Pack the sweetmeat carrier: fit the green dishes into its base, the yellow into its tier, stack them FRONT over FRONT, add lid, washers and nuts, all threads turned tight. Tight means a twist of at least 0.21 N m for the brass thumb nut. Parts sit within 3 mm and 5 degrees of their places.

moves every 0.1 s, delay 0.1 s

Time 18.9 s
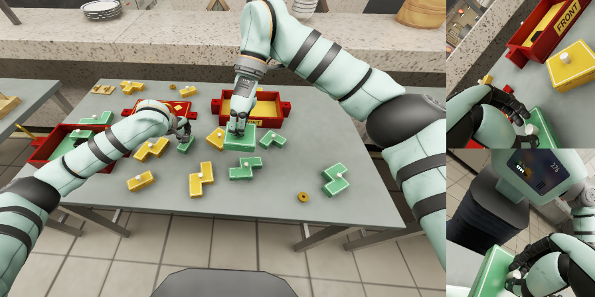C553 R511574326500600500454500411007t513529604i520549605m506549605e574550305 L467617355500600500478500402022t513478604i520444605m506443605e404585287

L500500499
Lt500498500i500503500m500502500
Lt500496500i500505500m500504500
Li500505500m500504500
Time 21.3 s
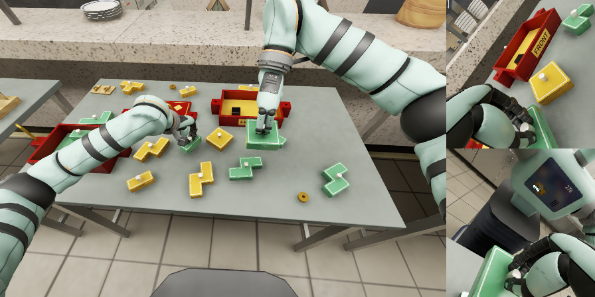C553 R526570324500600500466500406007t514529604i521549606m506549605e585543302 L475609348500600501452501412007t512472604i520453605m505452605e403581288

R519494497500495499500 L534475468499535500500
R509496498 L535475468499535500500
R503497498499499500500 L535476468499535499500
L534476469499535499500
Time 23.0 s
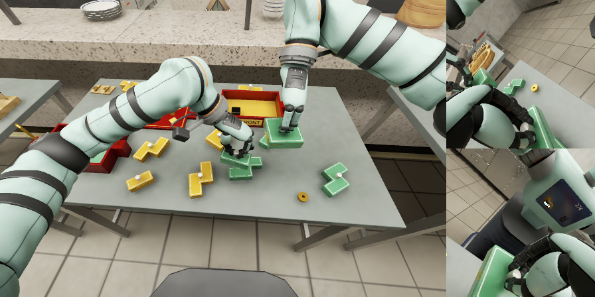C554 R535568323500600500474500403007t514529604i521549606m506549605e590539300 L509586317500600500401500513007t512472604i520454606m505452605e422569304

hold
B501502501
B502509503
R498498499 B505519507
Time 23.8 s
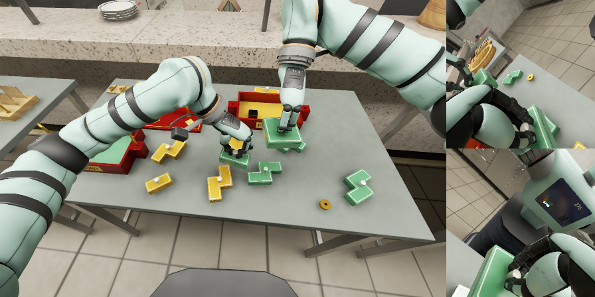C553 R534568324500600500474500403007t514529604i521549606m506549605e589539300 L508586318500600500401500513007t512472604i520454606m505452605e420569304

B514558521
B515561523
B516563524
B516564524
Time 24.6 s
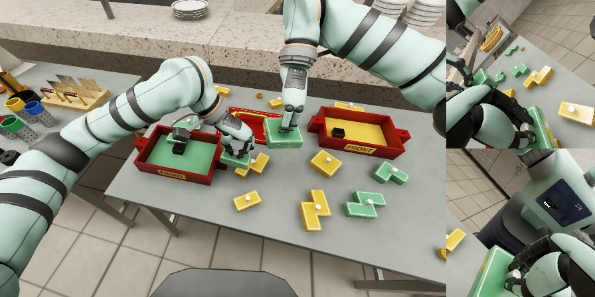C554 R535568323500600500474500403007t514529604i521549606m506549605e595539298 L509586317500600500401500513007t512472604i520454606m505452605e426569303

B511542516
B509533513
B506523509
B504514505
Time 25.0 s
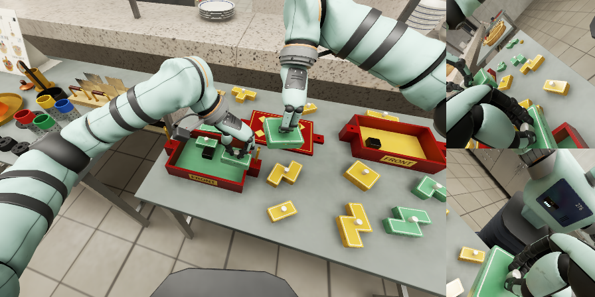C554 R535568323500600500474500403007t514529604i521549606m506549605e594539299 L510586317501600500401501513007t512472604i520454606m505452605e425569303

hold
hold
B500500500
R500503499e498497502 L500503499e495495503
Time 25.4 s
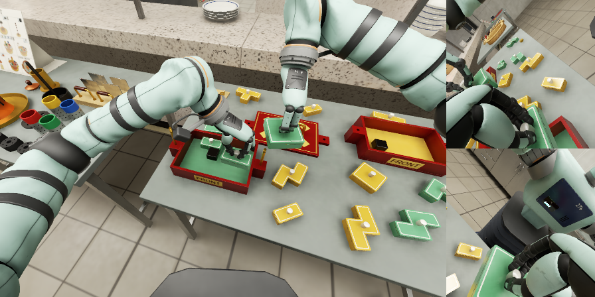C554 R535568323500600500474500403007t514529604i521549606m506549605e590539300 L509586317500600500401500513007t512472604i520454606m505452605e422569304

R497512500e501498503 L497512500e490492508
R498518501499500500500e504504505 L497518501499500500500e490496511
R500518500t499507498i499496499m499497499e504508506 L500519501e492501512
R501513499e504507504 L501513499e494500510
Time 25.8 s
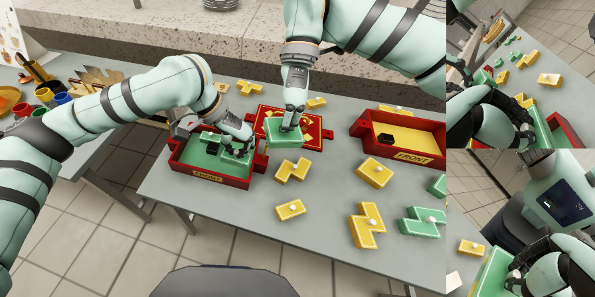C556 R534568319500600499474499403007t513529604i520549606m505549605e592533297 L509586313500600499401500513007t512472604i520454606m505452605e418559303

R501504497501500500500e502500502 L500503497501500500500e495494506
R500496495e500495500 Le497492502
hold
L500498498
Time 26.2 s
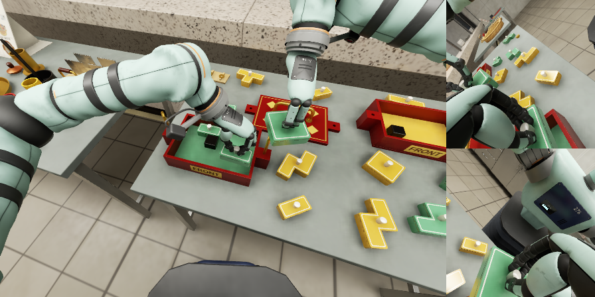C557 R534565316500600500474500403007t512529604i520549606m505549605e593529295 L509583310500600500401500513007t512472604i520454606m505452605e416553302

hold
hold
L500504500499499499500
L500511500498499498500
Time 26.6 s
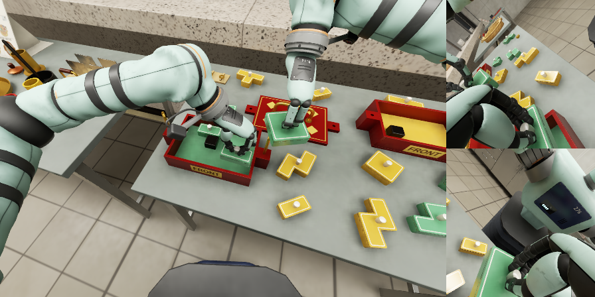C557 R534565317500600500474500403007t512529604i520549606m505549605e593529295 L509584311500600500401500513007t512472604i520454606m505452605e416553303

L499515500498499498500
L499517500498498498500
L500513499
hold
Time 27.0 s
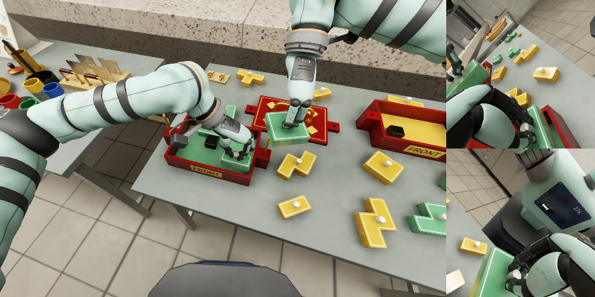C557 R534565317500600500474500403007t512529604i520549606m505549605e593529295 L509591311503600496401503510007t512472604i520454606m505452605e415558301

hold
L500498499
L500498500500498501500
L500498500500497502500
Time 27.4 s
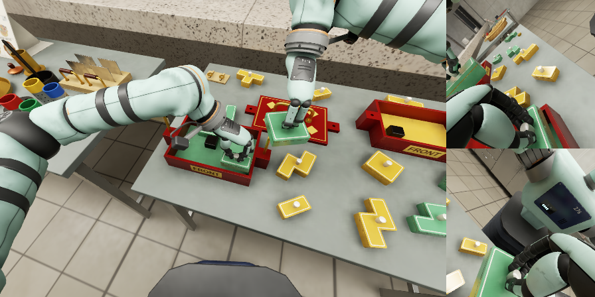C557 R534565317500600500474500403007t512529604i520549606m505549605e593529295 L509592311503600496401503510007t512472604i520454606m505452605e415560301

L500499500500498502500
Rt501506498 L500501499
L500503499
L500505499
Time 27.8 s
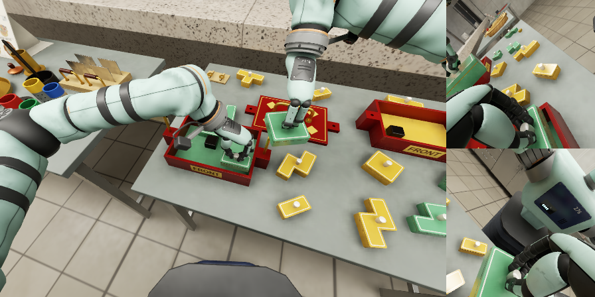C557 R534565317500600500474500403007t512529604i520549606m505549605e593529295 L509592312501600496400501507007t512472604i520454606m505452605e415559301

L500507498i500502499
L500509498
L500511498
L500512499
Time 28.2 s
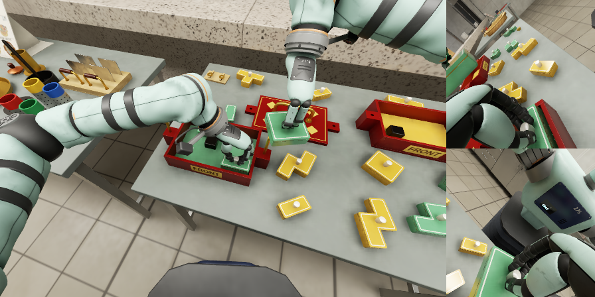C557 R534565317500600500474500403007t513529604i520549606m505549605e593529295 L509596311501600496400501507007t512472604i520453605m505452605e415561301

L500512498
L500512497
L500511497
L501507498
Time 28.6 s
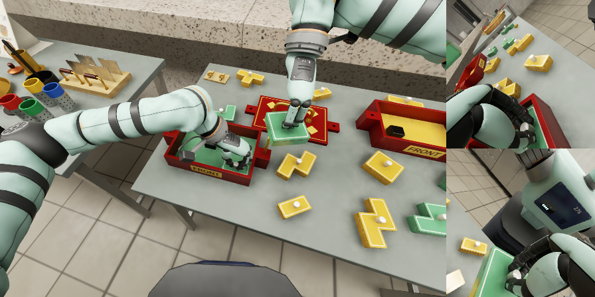C557 R534565317500600500474500403007t513529604i520549606m505549605e593529295 L509603311501600496400501507007t512472604i521453605m505452605e415565300

L500503499
hold
hold
L500498499
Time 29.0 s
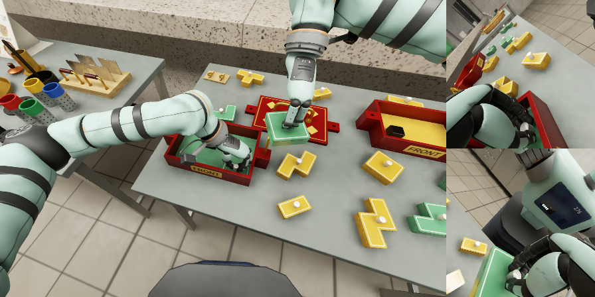C557 R534565317500600500474500403007t513529604i520549606m505549605e593529295 L509604311501600496400501507007t512472604i521453605m505452605e415567299

Lt501495499m500502499
Lt500498500i500501500m500501500
Lt500501500i500499500m500499500
Ri499495498 Lt500501500i500499500m500499500
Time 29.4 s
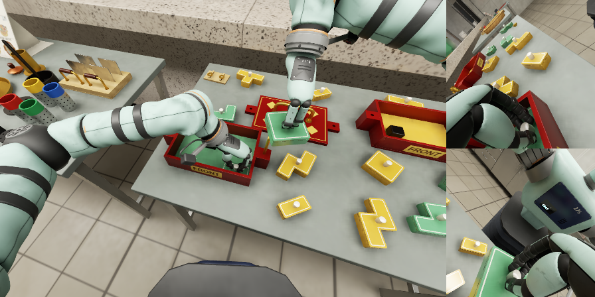C557 R534565317500600500474500403007t513529604i520549606m505549605e593529295 L509604311501600496400501507008t512473605i521453606m505451605e415567299

Lt500502500i500498500m500498500
Lt500503500i500497500m500497500
Lt500504500i500496500m500496500
Lt500502500i500494500
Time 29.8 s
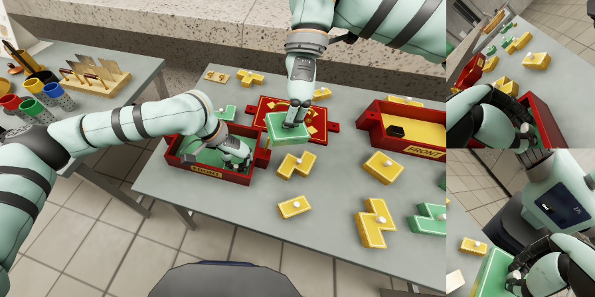C557 R534565317500600500474500403007t513529604i520548605m505549605e593529295 L509604311501600496400501507015t512476605i521450606m505448605e415567299

Lt501500500m500498500
Li499497500
hold
hold
L500497499
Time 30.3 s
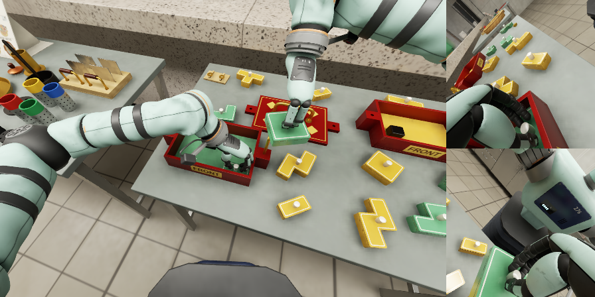C557 R534565317500600500474500403007t513529604i520548605m505549605e593529295 L509604311501600496400501507018t512476605i520445606m505446605e415567299

L500491499
L499484501
L497481513
R498498499 L495482527500499500500t500502500i500498500m500498500
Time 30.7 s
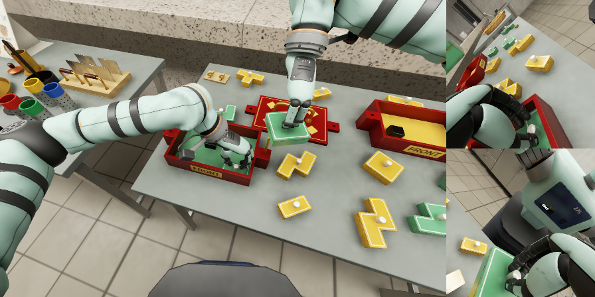C557 R534565317500600500474500403007t513529604i520548605m505549605e593529295 L509600312501600496400501507018t513476605i520445606m505446605e415564300

R491497500501502500500 L493486540501499500500
R481496501501505500500 L491490549501498500500m500498500
R467494502500508501500 L490494552501498501500
R455493503500510501500 L489497553502498501500
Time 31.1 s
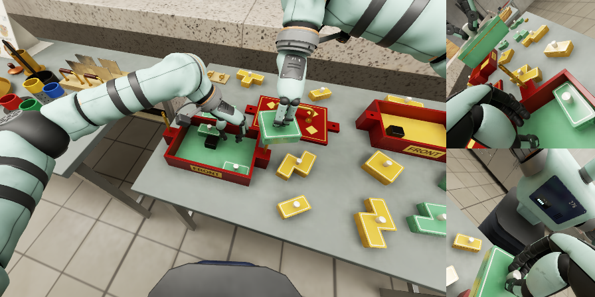C557 R528564318500600501469501405007t513529604i520548605m505549605e590529296 L506595331501600497400501505022t512478605i520443606m505444605e417560302

R446498504501512501500 L490501552
R443506504501513502500 L490506551502498500500
R451524503501512502500 L491509546503498500500
R463541503501509502500 L493511539
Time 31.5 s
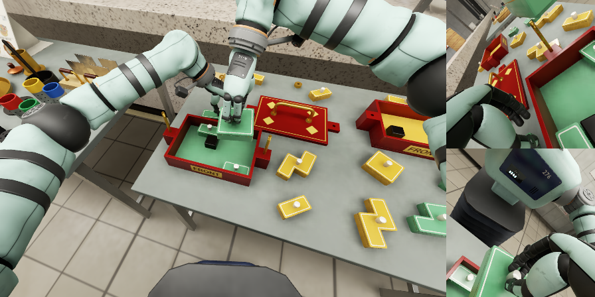C557 R505566320499600501453500412007t513529604i520548605m505549605e575534302 L501597355501600498400501503022t512478605i520443606m505443605e427559305

R474547502500507502500 L496510527502499501500
R481546501500505501500 L497507517
R486536499501503501500 L498503508
R491523499501502501500
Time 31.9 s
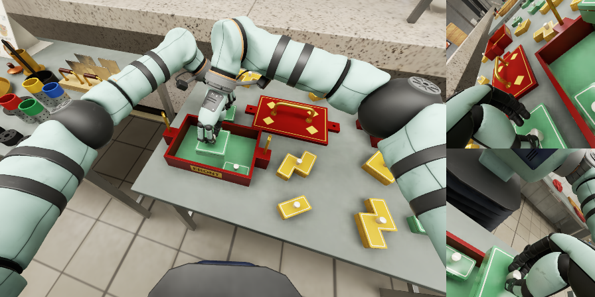C557 R493588321498600501445500417007t513529604i520548605m505549605e566549303 L499601366500600499400500502022t512478605i520443606m505443605e439558306

R496511499
hold
Rt502507499
hold
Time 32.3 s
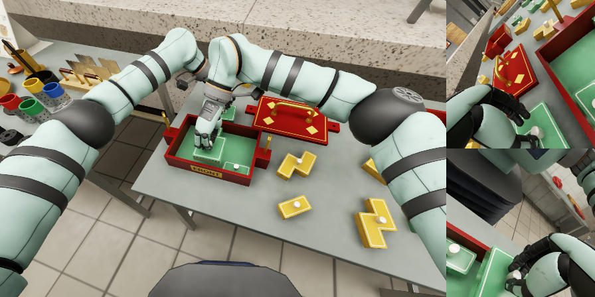C557 R492592321497600501444500417007t513529604i520548605m505549605e565551303 L499601366500600500400500502022t512478605i520443606m505443605e439558307

hold
hold
hold
L500498497
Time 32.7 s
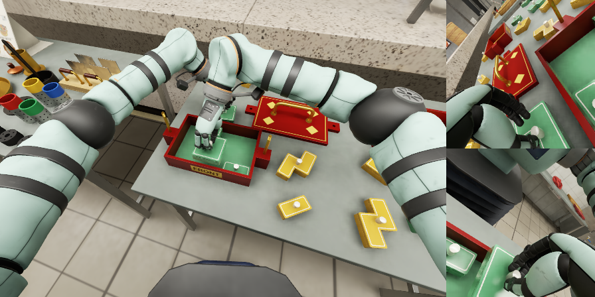C557 R492592321497600502444500417007t513529605i520548605m505549605e565551303 L499601366500600500400500502022t512478605i520443606m505443605e439558307

hold
hold
hold
R501498499501500499500 L499504498500499500500
R502498500502500498500 L499509498
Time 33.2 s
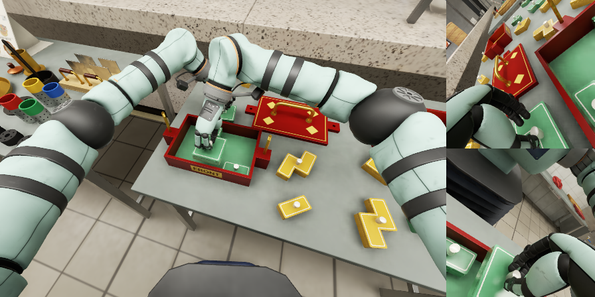C557 R492592321497600502444500417007t513529605i520548605m505549605e565551303 L499601366500600500400500502022t512478605i520443606m505443605e439558306

R501499500 L500510498
R500501499 L500509498t500496500i500504500m500503500
R501503498 Lt500494500i500506500m500506500
R501505498 L500500498t500494500i500506500
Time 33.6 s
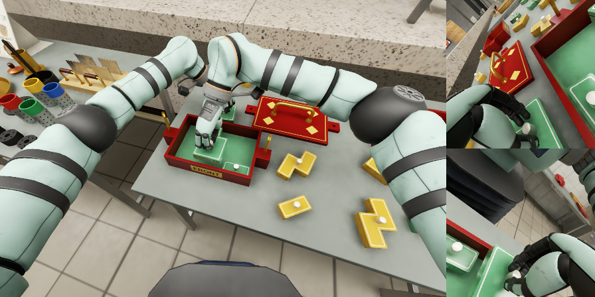C557 R492592322499600503444502417007t513529605i520548605m505549605e565550303 L499606366500600500400500501021t512477605i520444606m505444605e439561306

R500507497 Lt500494500i500507500m500506500
R499508497 Lt500495500i500506500m500506500
R500510498t500507498 Lt500500499i500505500m500506500
R500512498 Lt501495498i499503498m500502498
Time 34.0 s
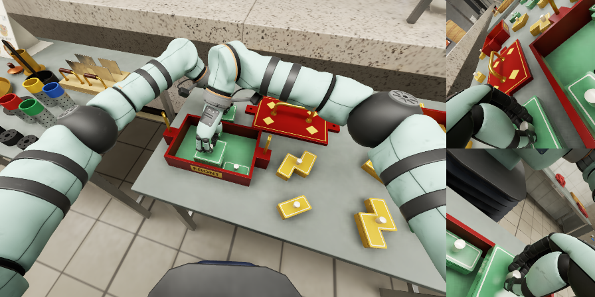C557 R492596321499600503444502417007t513529605i520548605m505549605e565553303 L499607366500600500400500501008t512472605i520451606m505450606e439561306

R500513498 Lt501490497i499503498m500502498
R501512498
R501509498 Li500503499m500503499
R500506498 Lt501492498i499504499
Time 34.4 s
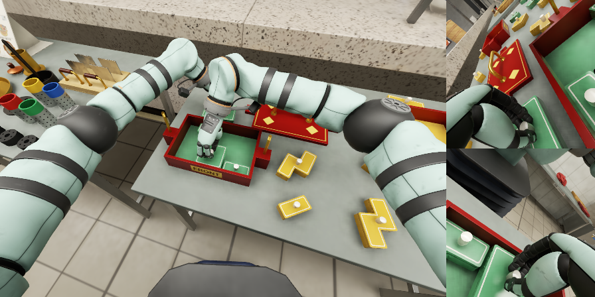C557 R492602321499600503444502417007t513529605i520548605m505549605e565556302 L499607366500600500400500501007t513471605i520451606m506451606e439561306

R500503499 Lm499504498
hold
hold
hold
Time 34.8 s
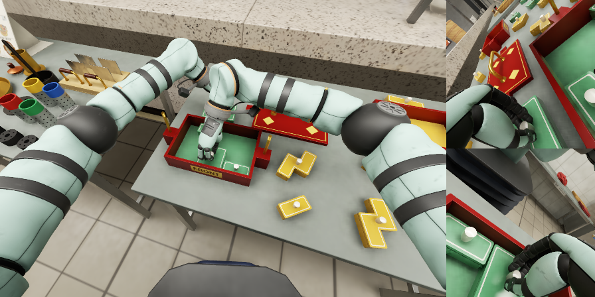C557 R492604321499600503444502417007t513529605i520548605m505549605e565557302 L499607366500600500400500501007t513471605i520451606m505451605e439561306

hold
hold
R501498499
hold
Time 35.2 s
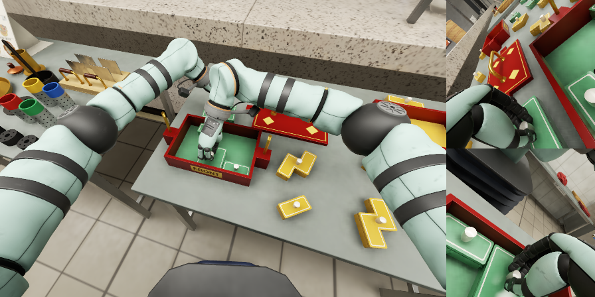C557 R492604321499600503444502417007t513529605i520548605m505549605e565557302 L499607366500600500400500501007t513471605i520451606m505451605e439561306

hold
Rt500505498i499497499m500498499
Rt500502500i500499500m500499500
Rt500499500i500501500m500501500
Rt500499500i500501500
Rt500498500i500502500m500502500
Rt500498500i500503500m500503500
Rt500496500i500505500m500505500
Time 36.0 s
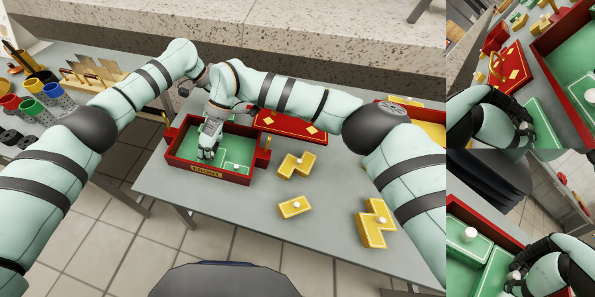C557 R493604321499600503444502417011t513526605i520550606m505550605e565557302 L499607366500600500400500501007t513471605i520451606m505451605e439561306

hold
Rt500498500
hold
Rt500501500m501500500 Lt500493498
hold
R501497498 L500496498
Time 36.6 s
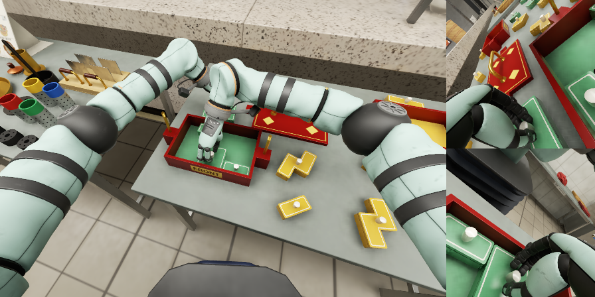C557 R493604321499600503444502417018t512524605i520554606m505555605e565557302 L499607366500600500400500501007t513471605i520451606m505451605e439561306

R501489498 L500489498
R503482497 L500479498
R516481489 L500465497500499500500
R532483481t500499500i500501500m500501500 L502456494500495500500
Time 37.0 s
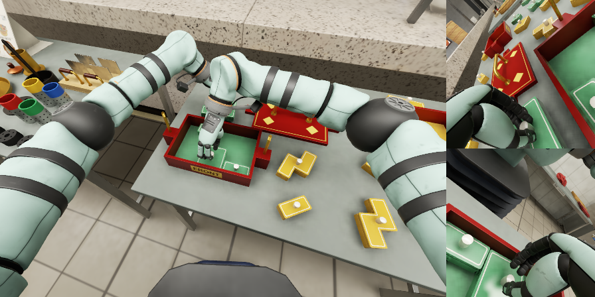C557 R494599320499600503444502417018t512524605i520555606m506555605e566555302 L499601366500600500400500501007t512471605i520451606m505451605e439559306

R545487475499501500500t500498500i500502500m500502500e548503489 L508461484500483500500
R551491472e553505484 L514473473500471500500
R553492470499501499500e553501479 L516485467500466500500e469485495
R554492470499501499500 L516493467500464499500
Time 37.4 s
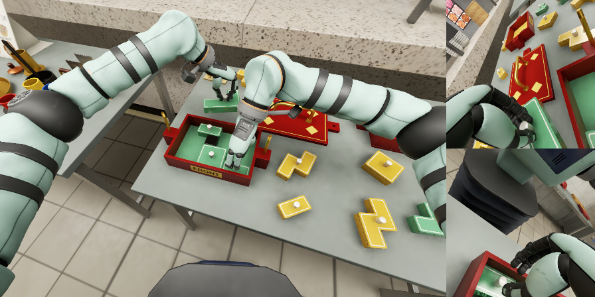C557 R514595309499600503443502418021t512522605i520556606m506557605e587555298 L503587358499600500405499469007t512471605i520452606m505451605e427553306

R554493472 L516497467499464499500
R555495473498501499500 L517500466499464499500
R556495475 L517501467499463499500
R556496477499501499500 L516503469499464499500
